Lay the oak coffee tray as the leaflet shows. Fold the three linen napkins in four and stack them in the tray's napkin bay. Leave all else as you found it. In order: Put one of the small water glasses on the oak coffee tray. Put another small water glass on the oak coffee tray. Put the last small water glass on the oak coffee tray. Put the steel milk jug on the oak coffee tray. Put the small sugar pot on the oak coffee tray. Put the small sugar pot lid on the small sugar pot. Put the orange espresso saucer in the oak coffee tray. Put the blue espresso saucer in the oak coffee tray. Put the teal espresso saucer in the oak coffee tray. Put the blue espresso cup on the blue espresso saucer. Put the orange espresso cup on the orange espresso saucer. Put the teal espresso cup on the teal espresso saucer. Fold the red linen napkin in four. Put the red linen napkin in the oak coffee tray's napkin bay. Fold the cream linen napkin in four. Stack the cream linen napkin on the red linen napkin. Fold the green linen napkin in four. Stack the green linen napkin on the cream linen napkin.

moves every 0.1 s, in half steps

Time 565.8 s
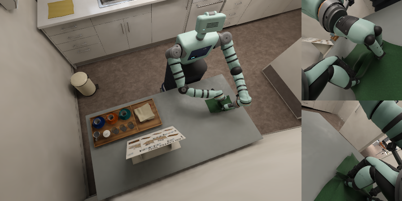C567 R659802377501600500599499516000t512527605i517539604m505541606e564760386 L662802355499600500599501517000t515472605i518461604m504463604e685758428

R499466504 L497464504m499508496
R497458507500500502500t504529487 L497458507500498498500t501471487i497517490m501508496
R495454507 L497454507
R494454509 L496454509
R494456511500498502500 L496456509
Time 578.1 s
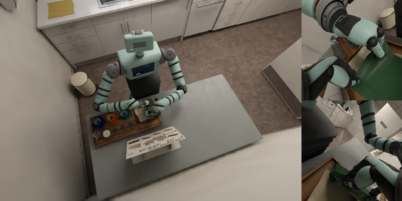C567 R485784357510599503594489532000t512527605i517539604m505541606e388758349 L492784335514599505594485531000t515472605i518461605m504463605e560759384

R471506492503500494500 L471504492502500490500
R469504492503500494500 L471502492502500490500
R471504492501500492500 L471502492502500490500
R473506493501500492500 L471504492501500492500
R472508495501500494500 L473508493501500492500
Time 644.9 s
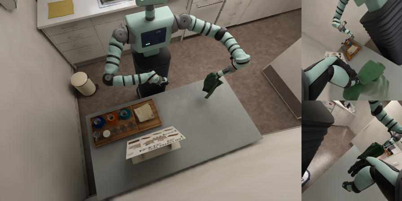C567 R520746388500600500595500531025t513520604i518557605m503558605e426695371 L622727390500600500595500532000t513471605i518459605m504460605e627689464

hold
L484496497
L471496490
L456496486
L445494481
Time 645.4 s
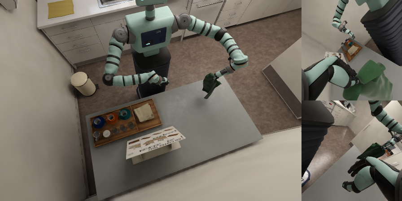C567 R520746388500600500595500531025t513520604i518557605m503558605e426695371 L617727388500600500595500532000t513471605i518459605m504460605e627690463

L437494478
L432494475
L428494472
L428494474
L430496474
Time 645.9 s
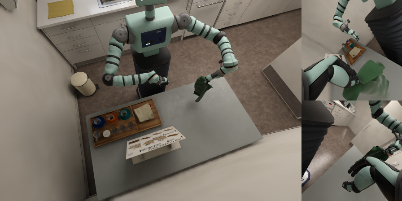C567 R520746388500600500595500531025t513520604i518557605m503558605e426695371 L599726380500600501595500532000t513471605i518459605m504460605e624693456

L430496474
L430494474498502500500
L430494474
L430496474
L430494474
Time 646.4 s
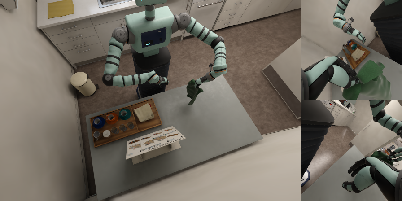C567 R520746388500600500595500531025t513520604i518557605m503558605e426695371 L580726372500600500595500531000t513471605i518459605m504460605e619695446

L427498476
L429500476
L429500478
L429502478
L429504478
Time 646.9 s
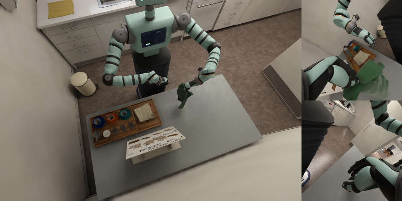C567 R520746388500600500595500531025t513520604i518557605m503558605e426695371 L560726365500600500595500531000t513471605i518459605m504460605e612697435

L428504480
L428504480
L432504481
L440502483
L450502486
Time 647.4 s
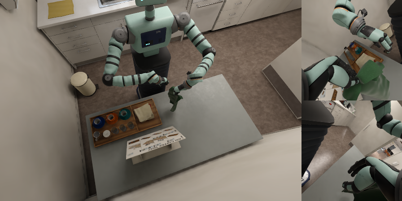C567 R520746388501600500595500531025t513520604i518557605m503558605e426695371 L541729359500600500595500531000t513471605i518459605m504460605e601698425

L463500491
L474500495
L486498497
hold
hold
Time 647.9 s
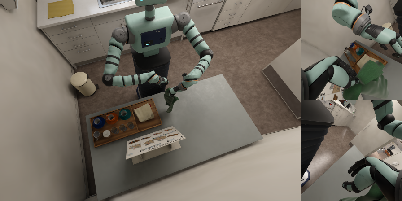C567 R520746388501600500595500531025t513520604i518557605m503558605e426695371 L535729357500600500595500531000t513471605i518459605m504460605e597698421

hold
hold
hold
L503498505
hold
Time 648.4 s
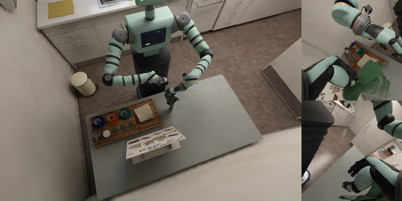C567 R520746388501600500595500531025t513520604i518557605m503558605e426695371 L536729357500600500595500531000t513471605i518459605m504460605e598699422

hold
hold
hold
L502506502
L506516503
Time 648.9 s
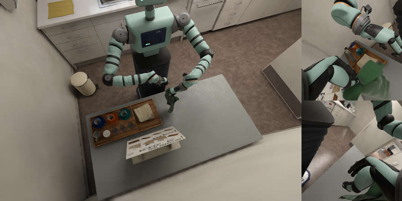C567 R520746388501600500595500531025t513520604i518557605m503558605e426695371 L536730357500600500595500531000t513471605i518459605m504460605e598699422

L509526506
L515534507
L522536510
L530538516
L535536517
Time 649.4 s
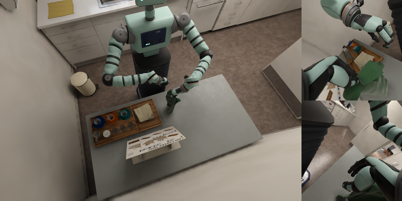C567 R520746388501600500595500531025t513520604i518557605m503558605e426695371 L541740359500600500595500531000t513471605i518459605m504460605e600705427

L539532518500498500500
L539532518e511524527
L539532518
L539532518
L539532518
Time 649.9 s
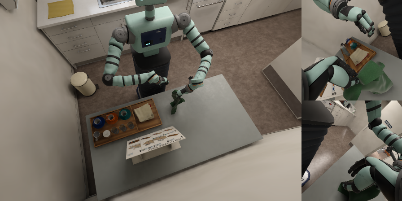C567 R520746388501600500595500531025t513520604i518557605m503558605e426695371 L552750363500600500595500532000t513471605i518459605m504460605e604710435

L539530518
L539530520
L539532520
L539530520
L539528520
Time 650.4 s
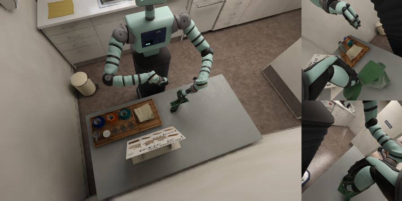C567 R520746388501600500595500531025t513520604i518557605m503558605e426695371 L564759368500600500595500532000t513471605i518459605m504460605e607714442

L539530520
L539530518
L539530518
L539530520500500498500
L539530520
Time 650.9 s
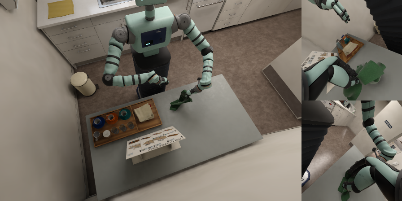C567 R520746388501600500595500531025t513520604i518557605m503558605e426695371 L575768373500600500595500532000t513471605i518459605m504460605e609717449

L541530518501500496500
L539528518501500494500
L537528519503500493500
L539528518503500493500
L539528518501500492500
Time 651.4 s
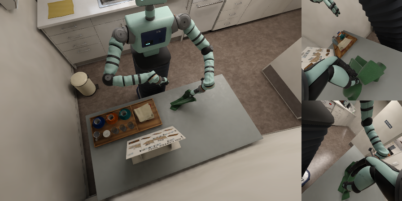C567 R520746388500600500595500531025t513520604i518557605m503558605e426695371 L587777377505600502595495532000t513471605i518459605m504460605e610718452

L539528518501500492500
L539528518501500492500
L539528518502500490500
L539526518504500491500
L539524518504500489500
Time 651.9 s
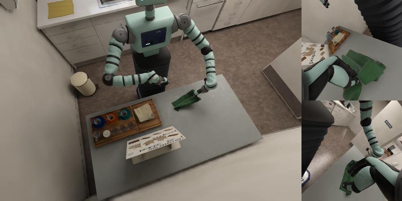C567 R520746388500600500595500531025t513520604i518557605m503558605e426695371 L599786382512599504594487532000t513471605i518459605m504460605e610719454

L542520516505500483500
L542516516506500479500
L538512515506500479500
L530510514505500483500
L522506510505500487500
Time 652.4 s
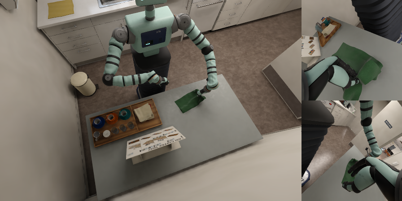C567 R520746388500600500595500531025t513520604i518557605m503558605e426695371 L610792386528595510590470531000t513471605i518459605m504460605e611718454

L515502507504500491500
L505500505
L500498502500500498500m500510495
hold
hold
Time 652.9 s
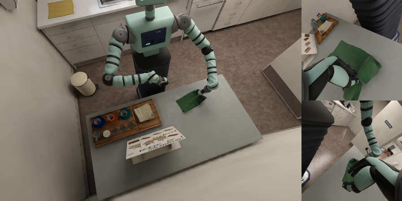C567 R520746388500600500595500531025t513520604i518557605m503558605e426695371 L613792387532594511589466530000t513470605i518459605m506459606e611718454

hold
hold
hold
L496496501
hold
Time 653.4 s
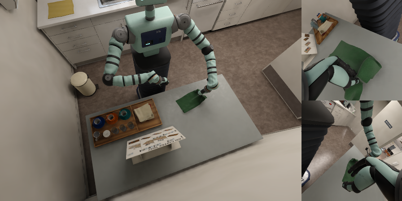C567 R520746388500600500595500531025t513520604i518557605m503558605e426695371 L613792387532594511589466530000t513471605i518459605m506459606e611718454

hold
hold
L499492504500500498500
L499486504501500496500
L501480506501500494500
L503476507501500492500
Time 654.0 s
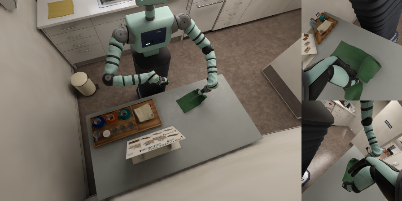C567 R520746388500600500595500531025t513520604i518557605m503558605e426695371 L613790387535593512588463530000t513471605i518459605m506459606e612717455

L503472507504500491500
L500470508504500491500
L502472509504502491500
L501476506501502492500
L501480504501500494500
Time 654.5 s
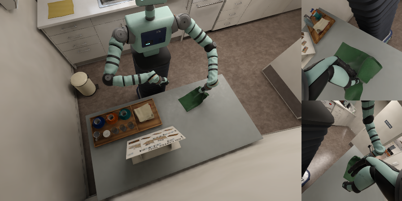C567 R520746388500600500595500531025t513520604i518557605m503558605e426695371 L614783389543589514585455528000t513471605i518459605m506459606e616713456

L500486502
L500492502500500498500
L500496502500500498500
L498496502
hold
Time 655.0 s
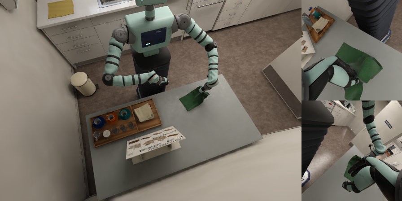C567 R520746388500600500595500531025t513520604i518557605m503558605e426695371 L614782389545588514584453528000t513471605i518459605m507459606e616712456

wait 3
L495498503 B500501500
L491498504 B501503500
L489496504 B503504500
L489496504 B504505500
L485498503 B504507500
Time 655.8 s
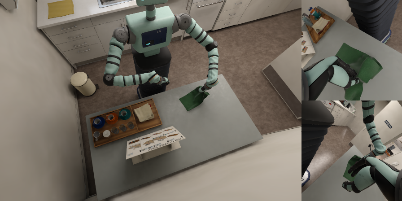C567 R522746388501600500595500531025t513520604i518557605m503558605e428695371 L614782389545588514584453528000t513471605i518459605m506459606e618712456

L481498505 B505508500
L478498508 B506509500
L476496508 B506511500
L474496507 B506512500
L472498509 B507512501
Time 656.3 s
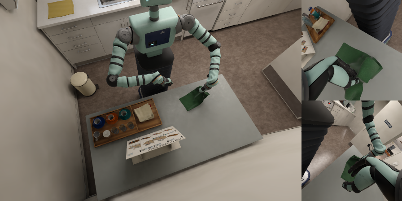C567 R528746387501600500595500531025t513520604i518557605m503558605e434695369 L614782389545588514584453528000t513471605i518459605m507459606e625713456

L470498509 B508512501
L470498509 B508513500
L468498508 B508514500
L468496508 B508514500
L468496508 B508514500
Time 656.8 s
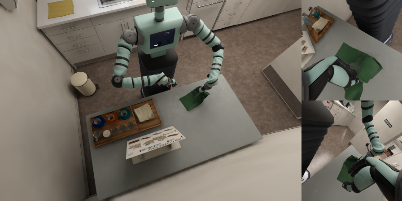C567 R536746385500600500595500532025t513520604i518557605m503558605e443695367 L614782390545588514584453528000t513471605i518459605m507459606e632714455

L468496508 B508513500
L468496508 B508513500
L470498509 B508513500
L472498507 B507512500
L475496505 B507511500
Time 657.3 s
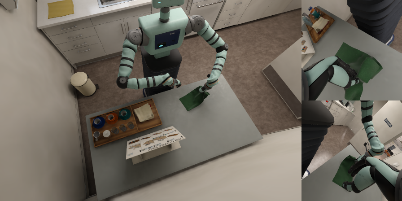C567 R545746383500600500595500532025t513520604i518557605m503558605e451695366 L615782390545588514584453528000t513471605i518459605m507459606e640715453

L474496507 B506510500
L477496506 B505509500
L480496506 B505507500
L485496505 B504506501
L485496503 B503505501
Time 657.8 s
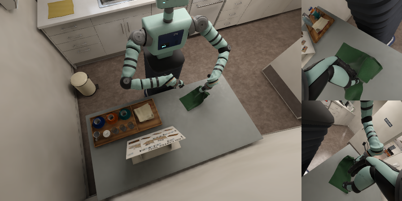C567 R550746382500600500595500532025t513520604i518557605m503558605e456695364 L615782390545588514584453528000t513471605i518459605m507459606e644716452

L489496502 B502504500
hold
hold
L495496503
hold
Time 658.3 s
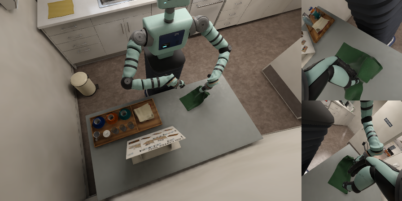C567 R551746382500600500595500532025t513520604i518558605m503558605e458695364 L615782390545588514584453528000t513471605i518459605m507459606e645716452

hold
hold
hold
hold
R504510501
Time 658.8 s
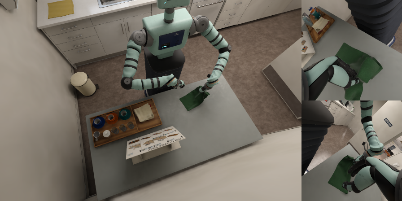C567 R551746381500600500595500532025t513520604i518557605m503558605e457695364 L615782390545588514584453528000t513471605i518459605m507459606e645716451

R513524498
R522538494
R529548489
R533558488
R535566488
